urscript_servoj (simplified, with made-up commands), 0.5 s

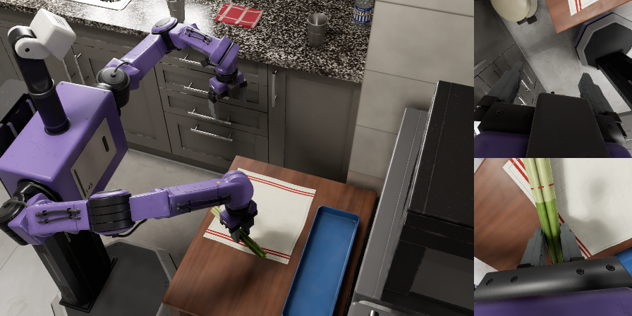R joints 118 2 48 76 111 75 -117, 539 -1 67, 0 0 -100, 52 85 0, 27. L joints 75 83 125 121 -27 -140 57, 394 353 193, 0 0 -100, -59 -81 0, 94. Torso joints 673. Camera 859 -804 1389, -24 61 -76, 95 31 -5
right: servoj([2.0635, 0.0318, 0.8363, 1.3280, 1.9378, 1.3015, -2.0360])
right: rq_move(181)
left: servoj([1.3142, 1.4477, 2.1899, 2.1162, -0.4635, -2.4365, 0.9890])
left: rq_move(0)
set_torso([0.673])

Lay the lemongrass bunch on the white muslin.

right: servoj([2.0527, -0.1791, 0.8228, 1.1763, 2.0481, 1.3219, -1.5796])
right: rq_move(192)
left: servoj([1.3334, 1.3428, 2.0784, 2.0653, -0.6253, -2.3306, 0.5856])
set_torso([0.670])
